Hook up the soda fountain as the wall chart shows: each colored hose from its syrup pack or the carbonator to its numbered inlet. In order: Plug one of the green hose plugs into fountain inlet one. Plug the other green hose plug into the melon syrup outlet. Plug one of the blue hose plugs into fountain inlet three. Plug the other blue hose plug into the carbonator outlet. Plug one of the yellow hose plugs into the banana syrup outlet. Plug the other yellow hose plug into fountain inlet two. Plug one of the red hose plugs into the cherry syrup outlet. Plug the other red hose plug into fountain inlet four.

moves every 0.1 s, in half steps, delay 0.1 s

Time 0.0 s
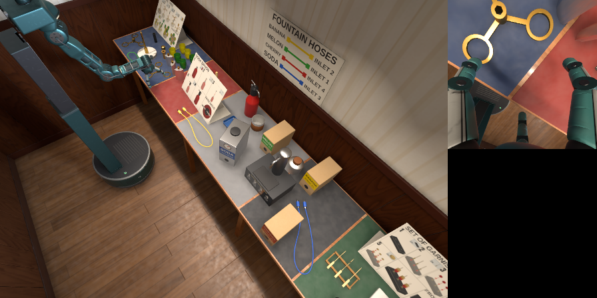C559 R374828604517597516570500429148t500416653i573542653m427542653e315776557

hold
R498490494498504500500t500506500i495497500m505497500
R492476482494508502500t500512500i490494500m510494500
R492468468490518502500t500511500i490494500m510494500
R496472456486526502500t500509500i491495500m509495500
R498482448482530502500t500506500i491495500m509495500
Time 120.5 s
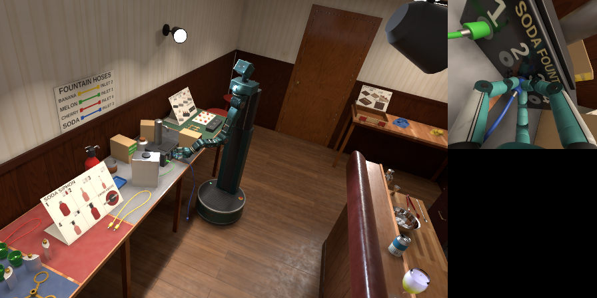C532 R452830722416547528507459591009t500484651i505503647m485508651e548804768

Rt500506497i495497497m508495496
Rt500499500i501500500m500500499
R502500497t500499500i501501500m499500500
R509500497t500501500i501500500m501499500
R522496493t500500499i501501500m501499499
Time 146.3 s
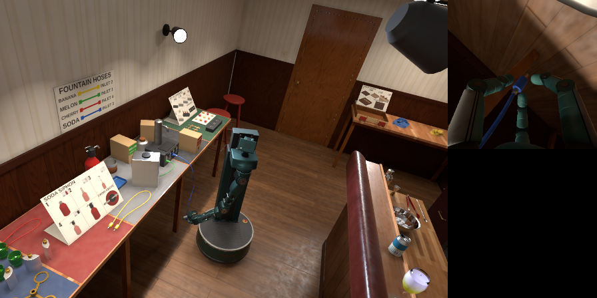C532 R495992700458581541473532409034t500475652i522513652m478513652e568913670

Rt500504500i496498500m503498500
Ri496498500
Rt500503499i496498499m504498499
Rt500511495i486492493m515491492
Rt500519490i477487485m525486484
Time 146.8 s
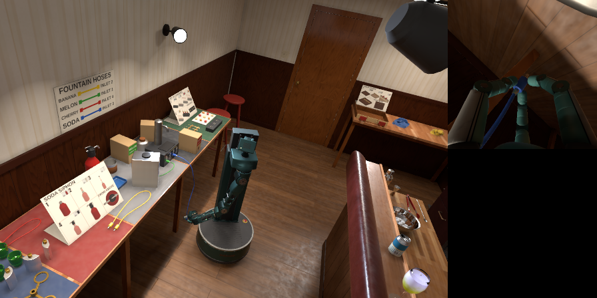C532 R495992700458581541473532409022t500481652i517510652m483510652e567913670

Rt500529481i469482474m535480471
Rt500531479i474485477m537479467
Rt500527483i487493491m532481474
Rt500512494i506503510m516491489
Rt500513494m516491489
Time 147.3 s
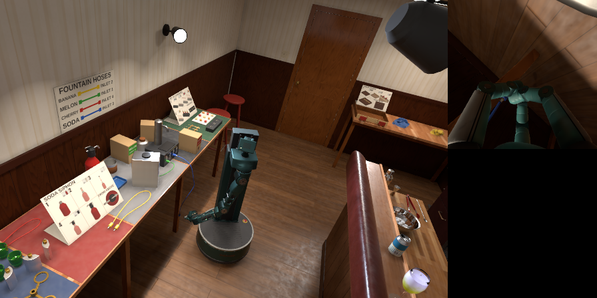C532 R495992700458581541473532409002t500493646i486492629m497502645e567913670

Rt500493505i525515520m491505507
Rt500494503i524514518
Rt500498502i520512516m495503504
Rt500498500i518510510m496502500
R498500499498502499500t500492500i513508503m492505500
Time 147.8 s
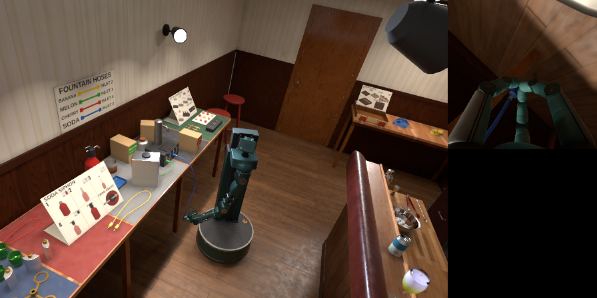C532 R495992700458581541473532409006t500487652i507504649m488507653e567913670

R506486487496502499500t500486500i515508501m487507500
R519468472t500488500
R530456460497500501500
R529452457496500499500
R530452460496500499500
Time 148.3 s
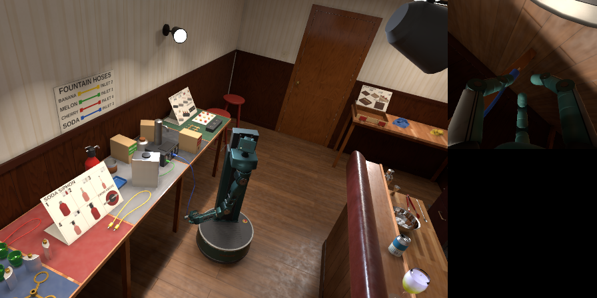C532 R498987695459582540472530409037t500473652i523514652m476514652e574915670

R529456462496500499500
R519468472497500501500
R507486486
R502496497
hold
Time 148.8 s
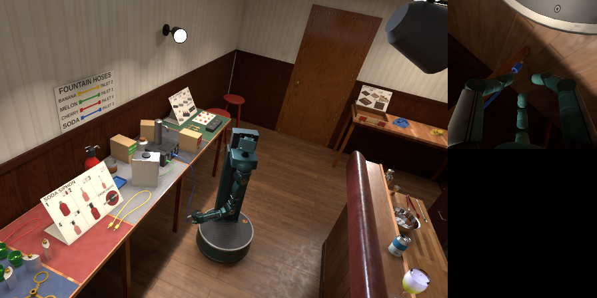C532 R504977687459583537472528408039t500473652i524514652m476514652e582916671

hold
hold
hold
hold
hold
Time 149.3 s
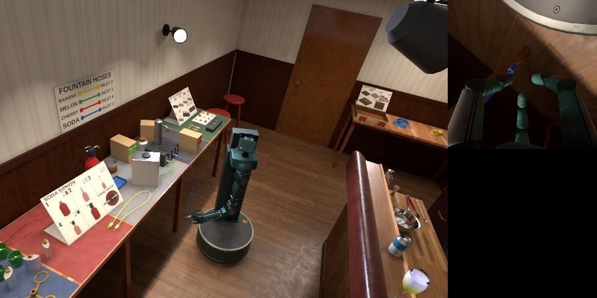C532 R504977687459583537472528408039t500473652i524514652m476514652e582916671

hold
hold
hold
hold
hold
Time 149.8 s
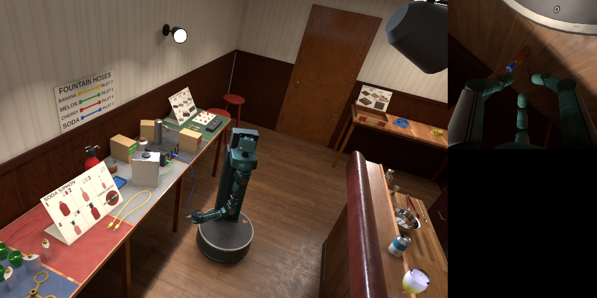C532 R504977687459583537472528408039t500473652i524514652m476514652e582916671

hold
hold
hold
hold
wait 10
R494520513
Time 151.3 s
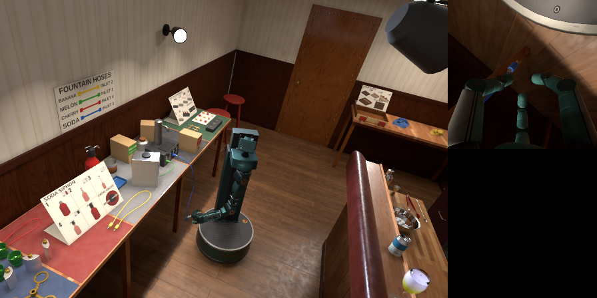C532 R504977687459583537472528408039t500473652i524514652m476514652e582916671

R486540524503500499500
R482548529504500501500
R482548529504500501500
R486548531504500501500
R485544529504498501500
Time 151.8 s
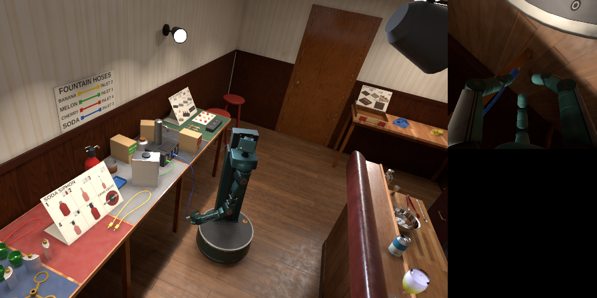C532 R501987692459582540472530409039t500472652i524514652m476514652e577915670

R480526525
R478508521
R480500518
R487498513
R493498507
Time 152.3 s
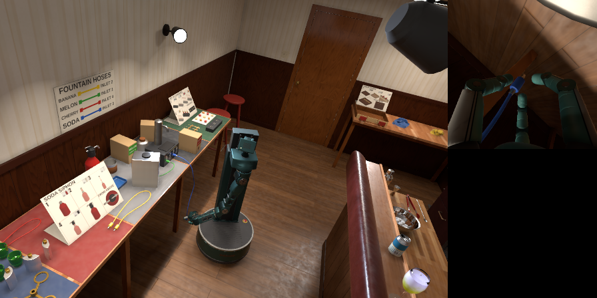C532 R496993699458581541473531409039t500472652i524514652m476514652e569914670

R496500502
R499500502
hold
Rt500501500i498499500m502499500
Rt500507500i493496500m507496500
